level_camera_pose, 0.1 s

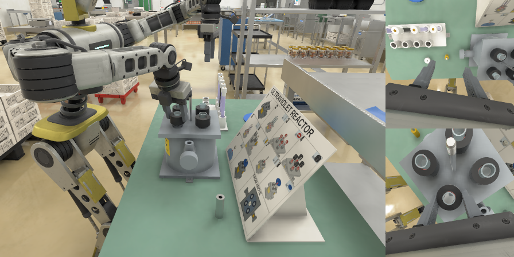R -48 321 717, 14 94 31, 90 0 -43, 47. L 65 191 979, 0 100 0, -28 0 -96, 58. Base. Camera 523, 0 45 89, 100 -1 0
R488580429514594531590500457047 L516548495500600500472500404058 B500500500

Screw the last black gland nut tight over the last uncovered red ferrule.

R488580429526594522565500424037
